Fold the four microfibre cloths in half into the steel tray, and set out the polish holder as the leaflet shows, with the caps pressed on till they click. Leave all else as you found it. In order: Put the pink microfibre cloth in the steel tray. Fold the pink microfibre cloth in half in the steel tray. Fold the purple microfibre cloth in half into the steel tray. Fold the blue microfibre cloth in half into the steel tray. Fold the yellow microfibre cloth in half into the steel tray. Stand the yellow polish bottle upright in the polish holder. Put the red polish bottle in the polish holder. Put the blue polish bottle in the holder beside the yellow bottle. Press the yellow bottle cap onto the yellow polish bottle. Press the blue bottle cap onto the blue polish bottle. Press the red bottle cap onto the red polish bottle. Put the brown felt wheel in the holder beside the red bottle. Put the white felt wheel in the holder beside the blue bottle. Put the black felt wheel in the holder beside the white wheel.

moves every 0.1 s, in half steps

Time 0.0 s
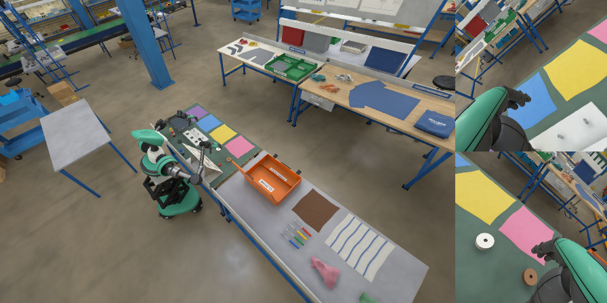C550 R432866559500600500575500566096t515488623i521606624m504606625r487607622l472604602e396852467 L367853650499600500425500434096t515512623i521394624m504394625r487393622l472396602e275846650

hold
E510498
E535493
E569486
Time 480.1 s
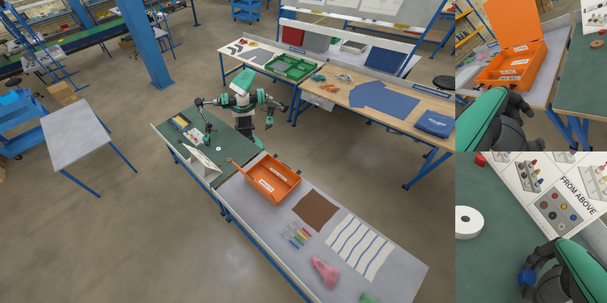C550 R402908618500600500456500410019t515530624i524564626m507564625r490540561l479540555e381834716 L566866624482598493513509599023t515479624i515427625m506457574r490460566l479461560e628867703

hold
Rr500501497l500501498
hold
R500494500
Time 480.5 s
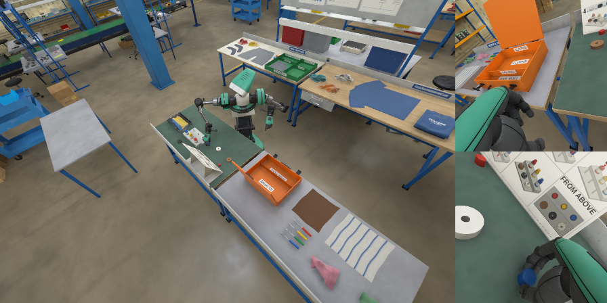C550 R402908618500600500456500410019t515530624i524564626m506563625r490541558l479540553e381834716 L566866624482598493513509599023t515479624i515427625m506457574r490460566l479461560e628867703

R500486500r500501499l500501499
R500476500
R500466500
R500462500r499501499l500501499
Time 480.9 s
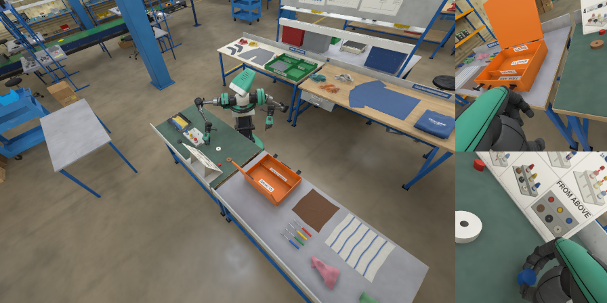C550 R402903618500600500456500410019t515530624i524564626m506563625r490542557l478541552e381833717 L566866624482598493513509599023t515479624i515427625m506457574r490460566l479461560e628867703

R500462500
R499464501
R497466503501502499500
R495468506
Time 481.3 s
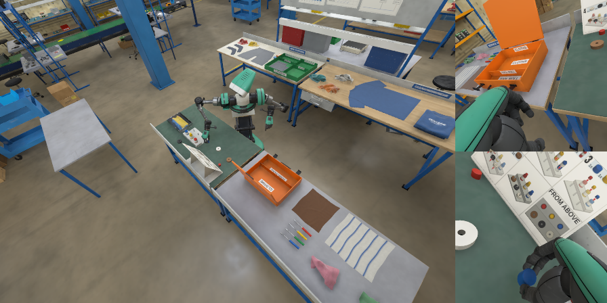C550 R402895619500600500455500411019t515530624i524564626m506563625r490542556l478542551e381833719 L566866624482598493513509599023t515479624i515427625m506457574r490460566l479461560e628867703

R492468509500504500500e502504513
R488468513500504500500e502506521
R485468519500504500500
R481470523500504500500
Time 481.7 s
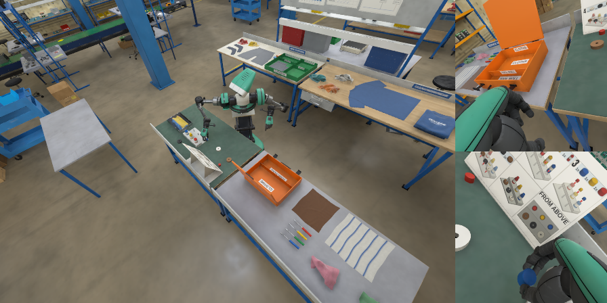C550 R399889621500600500453500412019t515530624i524564626m506563625r490542556l478542551e382833724 L566866624482598493513509599023t515479624i515427625m506457574r490460566l479461560e628867703

R477470525500504500500
R475472526500504500500
R477474528500506500500
R475478529
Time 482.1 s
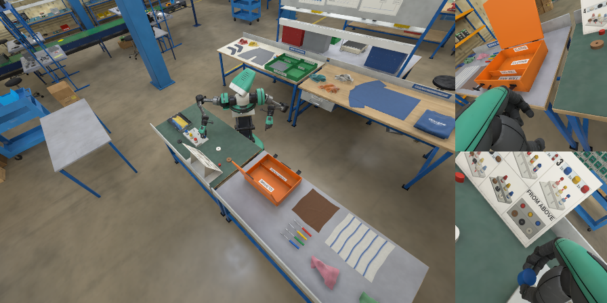C550 R394883627500600500450500414019t515530624i524564626m506563625r490542556l478542551e383832731 L566866624482598493513509599023t515479624i515427625m506457574r490460566l479461560e628867703

R475480529500504500500
R475482526500504500500
R475486526500506500500
R475488526500506500500
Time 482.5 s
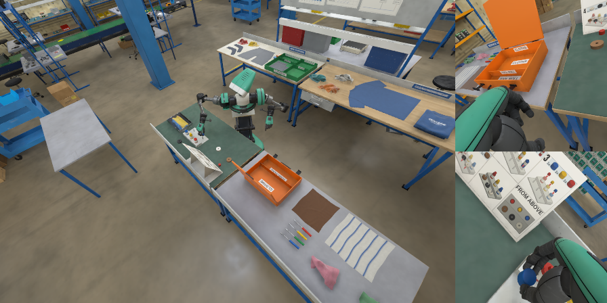C550 R389879633500600500447500415019t515530624i524564626m506563625r490542556l478542551e385832738 L566866624482598493513509599023t515479624i515427625m506457574r490460566l479461560e628867703

R477490525501506499500
R477490525500508500500
R474490525500508500500
R474490525500508500500e511506524
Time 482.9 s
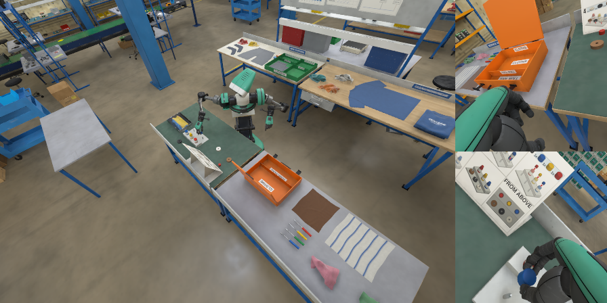C550 R384877638501600500442500418019t515530624i524564626m506563625r490542556l478542551e388831744 L566866624482598493513509599023t515479624i515427625m506457574r490460566l479461560e628867703

R471490525500508500500e511508521
R471492525501508501500
R471492525501508501500
R470492526500508500500
